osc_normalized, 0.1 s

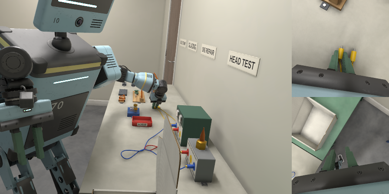R 397 -339 1070, 25 -5 -97, -19 -98 0, 28. L 83 848 815, -38 33 -87, 66 75 0, 13. Base. Camera 848 -629 1367, -48 83 -28, 85 51 8

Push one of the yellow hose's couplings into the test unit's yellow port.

[0.000, 0.000, 0.000, 0.000, 0.000, 0.000, 0.48, 0.010, -0.004, 0.043, -0.002, 0.001, -0.008, 1.00, 0.000, 0.000, 0.000]
